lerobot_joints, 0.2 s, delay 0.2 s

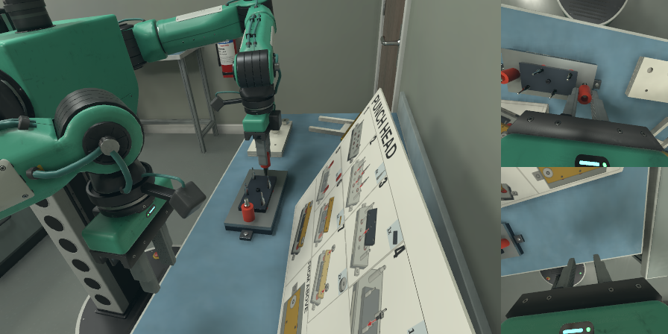R joints 93 71 -87 120 94 -95 -131, 477 -362 133, -1 -1 -100, -1 -100 1, 35. L joints 96 22 -99 104 94 -82 -100, 529 26 75, -1 1 -100, 1 100 1, 24. Torso joints 604. Base. Camera 708 -582 454, -29 79 -54, 96 26 -13
{"right_j1.pos": 92.8, "right_j2.pos": 71.5, "right_j3.pos": -86.7, "right_j4.pos": 120.1, "right_j5.pos": 93.5, "right_j6.pos": -95.1, "right_j7.pos": -130.6, "right_grip.pos": 31, "left_j1.pos": 95.6, "left_j2.pos": 22.3, "left_j3.pos": -99.5, "left_j4.pos": 103.5, "left_j5.pos": 93.5, "left_j6.pos": -82.0, "left_j7.pos": -100.1, "left_grip.pos": 22, "t1.pos": 603.8, "forward.pos": 0.0, "left.pos": 0.0, "turn_left.pos": 0.0}

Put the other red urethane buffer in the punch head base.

{"right_j1.pos": 92.8, "right_j2.pos": 71.5, "right_j3.pos": -86.7, "right_j4.pos": 120.1, "right_j5.pos": 93.5, "right_j6.pos": -95.1, "right_j7.pos": -130.6, "right_grip.pos": 31, "left_j1.pos": 94.7, "left_j2.pos": 22.3, "left_j3.pos": -99.9, "left_j4.pos": 103.4, "left_j5.pos": 92.5, "left_j6.pos": -81.3, "left_j7.pos": -100.0, "left_grip.pos": 9, "t1.pos": 603.8, "forward.pos": 0.0, "left.pos": 0.0, "turn_left.pos": 0.0}
